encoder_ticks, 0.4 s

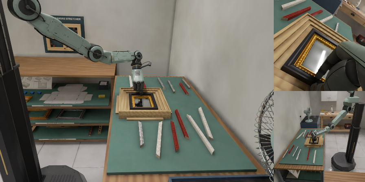R joints -36 48 37 -32 -105 127, 650 269 60, 9 0 -100, -4 -100 0, 3, tips 20 40 148, 22 72 150, 8 54 76, -13 51 67. Torso joints 721. Base. Camera 539 -973 614, 6 91 -40, 100 -5 4
1635,2593,2475,1684,857,3493,3,20,40,148,22,72,150,8,54,76,-13,51,67,721,0,0,2048

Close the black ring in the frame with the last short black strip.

1629,2633,2385,1670,882,3520,0,23,58,143,24,55,144,8,53,76,-13,51,68,721,0,0,2048
